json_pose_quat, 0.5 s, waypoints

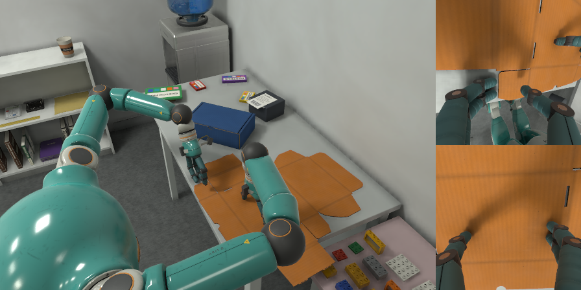R 549 -18 17, 6 0 -100, 0 -100 0, 126, tips 0 -72 145, 12 72 146, -12 72 146. L 460 192 27, 1 -47 -88, 0 -88 47, 39, tips 0 29 145, 12 -27 147, -12 -27 147. Base. Camera 119 -612 855, 36 70 -62, 87 -49 -4
{"right": {"position": [0.549, -0.018, 0.017], "rotation": [0.002, 1.000, 0.002, 0.029], "gripper": 0.126, "thumb": [0.000, -0.072, 0.145], "index": [0.012, 0.072, 0.146], "middle": [-0.012, 0.072, 0.146]}, "left": {"position": [0.460, 0.192, 0.027], "rotation": [0.241, 0.970, 0.000, 0.004], "gripper": 0.039, "thumb": [0.000, 0.029, 0.145], "index": [0.012, -0.027, 0.147], "middle": [-0.012, -0.027, 0.147]}, "base": [0.000, 0.000, 0.000]}

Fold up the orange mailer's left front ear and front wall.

{"right": {"position": [0.549, -0.019, 0.003], "rotation": [0.018, 0.999, 0.003, 0.026], "thumb": [0.000, -0.073, 0.146], "index": [0.012, 0.072, 0.147], "middle": [-0.012, 0.072, 0.147]}, "left": {"position": [0.463, 0.180, 0.027], "rotation": [0.241, 0.970, 0.004, 0.003], "gripper": 0.041, "thumb": [0.000, 0.029, 0.146], "index": [0.012, -0.028, 0.147], "middle": [-0.012, -0.030, 0.147]}}
